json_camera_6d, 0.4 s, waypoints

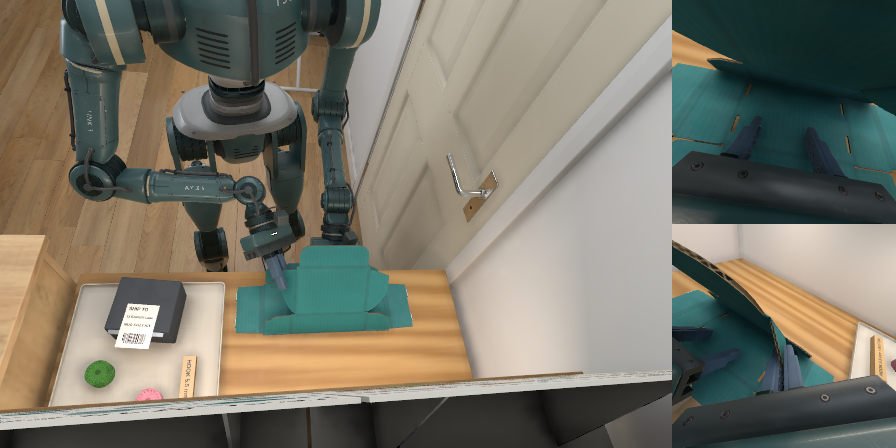R -112 127 848, 34 94 4, -59 24 -77, 3. L -8 154 934, -4 99 10, -98 -3 -17, 60. Base. Camera 875, 16 -54 -83
{"right": {"position": [-0.112, 0.127, 0.848], "rotation": [0.735, -0.236, -0.636, -0.588, 0.245, -0.771], "gripper": 0.003}, "left": {"position": [-0.008, 0.154, 0.934], "rotation": [0.169, 0.104, -0.980, -0.985, -0.027, -0.173], "gripper": 0.060}, "base": [0.000, 0.000, 0.000]}

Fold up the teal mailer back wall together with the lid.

{"right": {"position": [-0.115, 0.127, 0.886], "rotation": [0.796, -0.242, -0.555, -0.559, 0.061, -0.827], "gripper": 0.005}, "left": {"position": [-0.009, 0.160, 0.948], "rotation": [0.165, 0.147, -0.975, -0.985, -0.027, -0.170], "gripper": 0.060}, "base": [0.000, 0.000, 0.000]}
